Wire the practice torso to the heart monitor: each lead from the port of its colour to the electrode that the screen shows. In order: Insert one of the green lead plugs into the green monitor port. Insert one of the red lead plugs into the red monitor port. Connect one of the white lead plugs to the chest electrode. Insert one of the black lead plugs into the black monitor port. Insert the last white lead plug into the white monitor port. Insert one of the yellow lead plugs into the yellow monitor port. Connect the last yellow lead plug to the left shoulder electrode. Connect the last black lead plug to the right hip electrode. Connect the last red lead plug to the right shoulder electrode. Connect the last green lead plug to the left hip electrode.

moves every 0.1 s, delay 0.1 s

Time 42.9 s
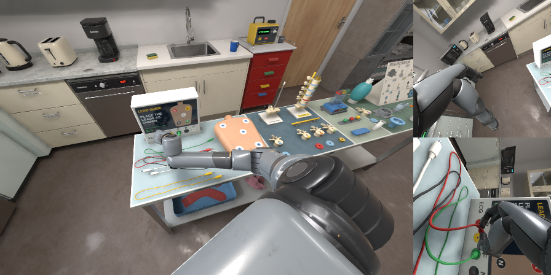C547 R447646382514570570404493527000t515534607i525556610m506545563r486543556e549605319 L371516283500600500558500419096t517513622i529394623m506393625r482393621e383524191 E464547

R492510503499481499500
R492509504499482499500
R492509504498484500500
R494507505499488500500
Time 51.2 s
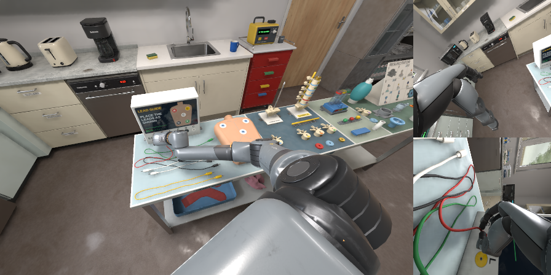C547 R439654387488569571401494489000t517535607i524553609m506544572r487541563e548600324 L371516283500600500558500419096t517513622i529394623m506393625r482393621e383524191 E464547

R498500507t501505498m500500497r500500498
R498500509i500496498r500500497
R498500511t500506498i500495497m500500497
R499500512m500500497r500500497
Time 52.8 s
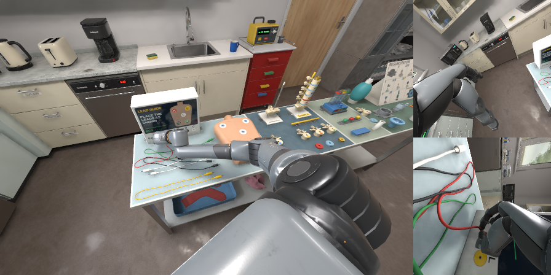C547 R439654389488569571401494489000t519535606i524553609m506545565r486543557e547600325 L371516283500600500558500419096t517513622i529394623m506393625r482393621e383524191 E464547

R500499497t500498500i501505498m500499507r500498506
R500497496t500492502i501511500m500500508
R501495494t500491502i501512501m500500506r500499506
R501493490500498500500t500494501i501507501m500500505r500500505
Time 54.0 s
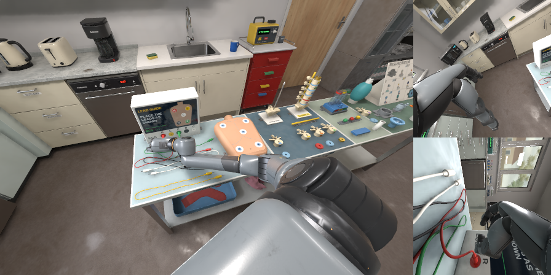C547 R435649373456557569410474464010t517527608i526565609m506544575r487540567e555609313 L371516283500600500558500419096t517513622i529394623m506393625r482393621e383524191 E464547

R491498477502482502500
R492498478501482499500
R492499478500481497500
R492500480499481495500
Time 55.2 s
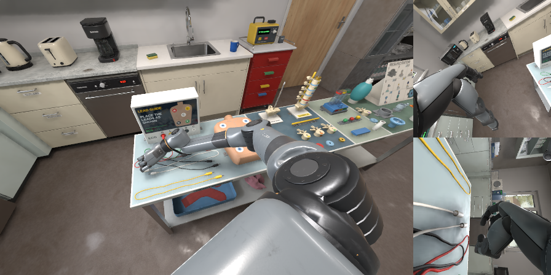C548 R425652348426565518460480410010t517527608i526565609m506544575r487540567e541588333 L371516283499600500558500419096t517513622i529394623m506393625r482393621e383524191 E464547

R497510493501484495500
R498508496501490497500
R499506498500496499500
R501504499
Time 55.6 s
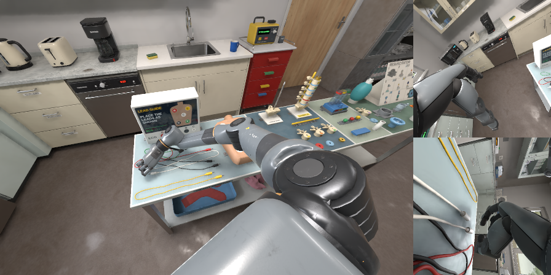C548 R423657345428569503480483404010t517527608i526565609m506544575r487540567e529587333 L371516283500600500558500419096t517513622i529394623m506393625r482393621e383524191 E464547

hold
R500501500
hold
hold
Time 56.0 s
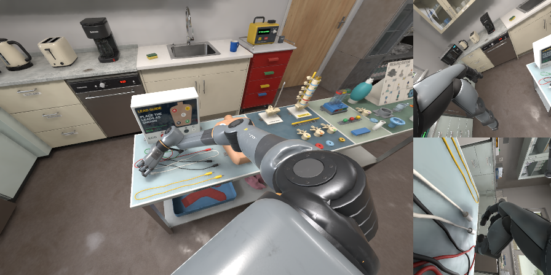C548 R423658345428569502480483403010t517527608i526565609m506544575r487540567e528587333 L371516283500600500558500419096t517513622i529394623m506393625r482393621e383524191 E464547

hold
hold
R501504501500498500500
R501509502500497499500
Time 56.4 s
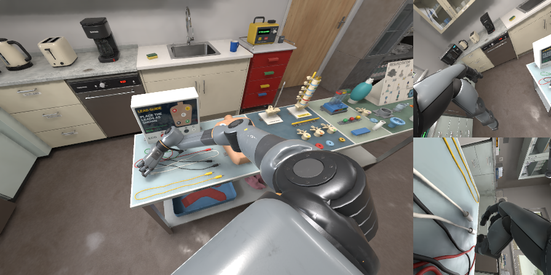C547 R423658345428569502481483403010t517527608i526565609m506544575r487540567e528587332 L371516283500600500558500419096t517513622i529394623m506393625r482393621e383524191 E464547

R501511502500497499500
R500510501500498500500
R500509500
R501508500
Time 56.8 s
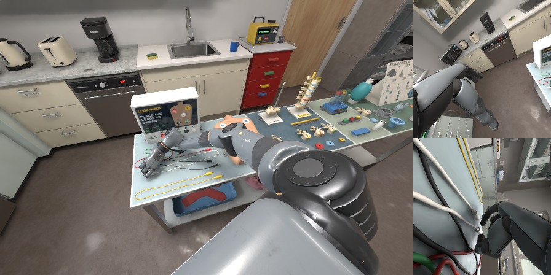C548 R424663345428570499484483403010t517527608i526565609m506544575r487540567e524590330 L371516283500600500558500419096t517513622i529394623m506393625r482393621e383524191 E464547

R501506500
R500505500t501503500i500498500
R500504500t501505500i500495500
hold
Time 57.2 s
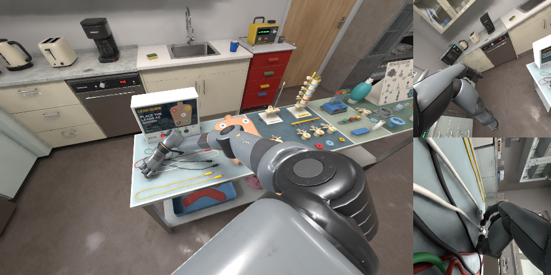C547 R424664346428570500484483403009t516528608i525564609m506544575r487540567e521591329 L371516283499600500558500419096t517513622i529394623m506393625r482393621e383524191 E464547

Ri499495500
Ri500495500
hold
Rt502503499i500496500
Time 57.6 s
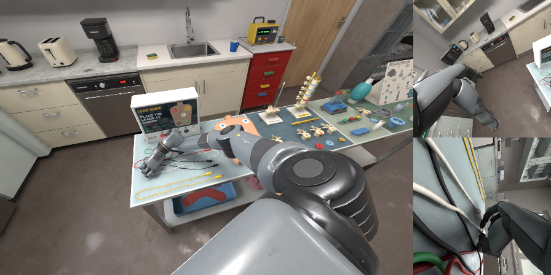C547 R424664346428570500484483403003t516531608i525558608m506544575r487540567e522591329 L371516283500600500558500419096t517513622i529394623m506393625r482393621e383524191 E464547

Rt501501499i500500501
R501504500t502504498i500496498m500500499r500500499
Rt502510496i499491495m500500497r500500497
Rt503514494i499487493
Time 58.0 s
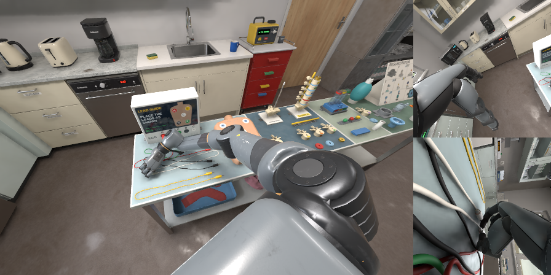C547 R424664346428570500484483403001t517532607i525557608m506544575r487540566e522591329 L371516283500600500558500419096t517513622i529394623m506393625r482393621e383524191 E464547

Rm500500497r500500497
Rm500500497r500500497
Rt503513494i499487493m500500497r500500497
Rm500500497r500500497
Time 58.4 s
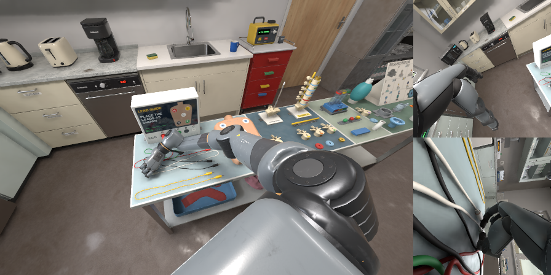C547 R424664346428570499484483403000t516533607i525556608m506544570r487540562e522591329 L371516283500600500558500419096t517513622i529394623m506393625r482393621e383524192 E464547

R500500501t503516493i499485491m500500497r500500497
R500498501t504520490i499481488m500500497
R501496501500501500500t504520489i498481487m500500497r500501498
R503491501499506503500t505517492i499483489m500500497r500501498
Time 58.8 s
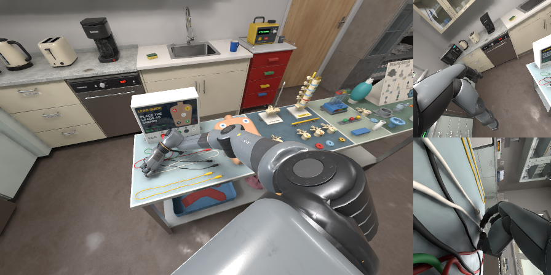C548 R424664346429570500484483403000t515534607i525556610m506544567r487541559e522590329 L371516283500600500558500419096t517513622i529394623m506393625r482393621e383524191 E464547

R505487501498513506500t504512494i499487491m500500497r500501498
R507486502498516507500t504510495i499488493m500501498r500501498
R508486504497517507500r500501499
R508486504497517508500i499489493r500501499
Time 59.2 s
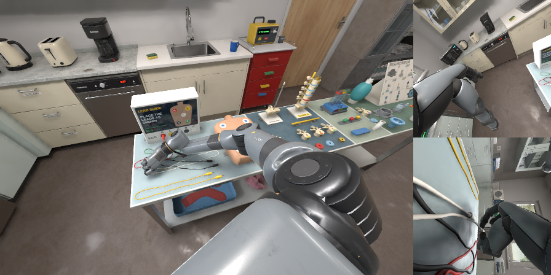C547 R426659347424564512468479408000t515534607i525556610m506545563r487542556e535591331 L371516283500600500558500419096t517513622i529394623m506393625r482393621e383524191 E464547

R508487504496517508500t503511495r500501500
R508487504495516507500t504513494i499487491
R508487504495516506500t503511495i499489493
R508487504495517506500t504513494i499487491
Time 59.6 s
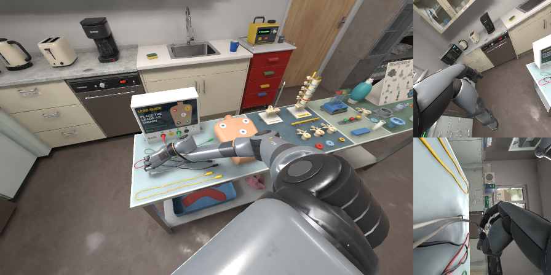C548 R429653349423558527449469420000t515534607i525556610m506545563r486543556e550595328 L371516283500600500558500419096t517513622i529394623m506393625r482393621e383524191 E464547

R508488504494517507500t503510495i499490493
R508488504493517506500t503511495i499489493
R508487504493516506500t504513494i499487491
R507487504492516506500t504515493i499485490
